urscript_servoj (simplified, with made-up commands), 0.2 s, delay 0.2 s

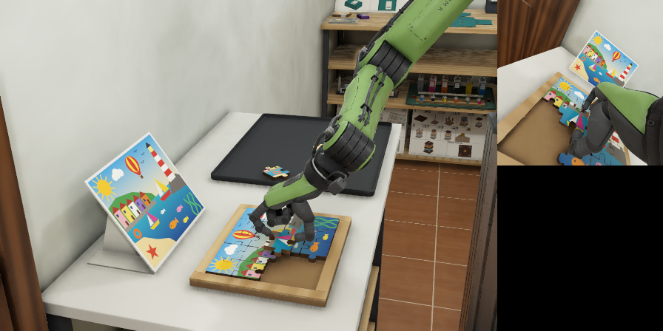R joints -3 39 82 -83 95, 362 -541 53, -1 -4 -100, -8 -100 4, 28, tips 16 18 107, 16 77 108, 7 45 63, -10 43 56. Torso joints 854. Base. Camera 1297 -368 623, -89 -22 -40, -23 97 -3
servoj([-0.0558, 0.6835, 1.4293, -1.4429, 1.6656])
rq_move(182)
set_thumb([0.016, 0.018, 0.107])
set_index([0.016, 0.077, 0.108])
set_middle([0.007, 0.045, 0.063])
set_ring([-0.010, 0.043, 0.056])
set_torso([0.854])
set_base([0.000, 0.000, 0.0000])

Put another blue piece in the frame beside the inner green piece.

servoj([-0.0660, 0.6648, 1.3947, -1.3400, 1.6700])
rq_move(222)
set_thumb([0.016, 0.027, 0.104])
set_index([0.018, 0.067, 0.105])
